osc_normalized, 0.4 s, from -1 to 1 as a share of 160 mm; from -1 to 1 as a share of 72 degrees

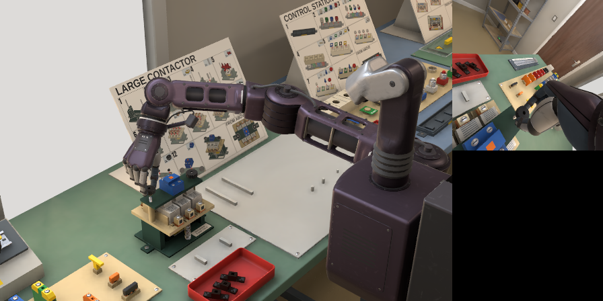R 541 117 152, 0 1 -100, -33 95 1, 11, tips 15 23 104, 13 54 106, 5 38 53, -9 36 47, -19 35 43. Base. Camera -394 896 979, 58 -63 -52, -74 -67 -1

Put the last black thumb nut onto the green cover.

[-0.002, 0.003, -0.054, 0.000, 0.000, 0.000, 1.00, 0.000, 0.000, 0.000, 0.000, 0.000, 0.000, 0.000, 0.000, 0.000, 0.000, 0.000, 0.000, 0.000, 0.000, 0.000, 0.000, 0.000, 0.000]
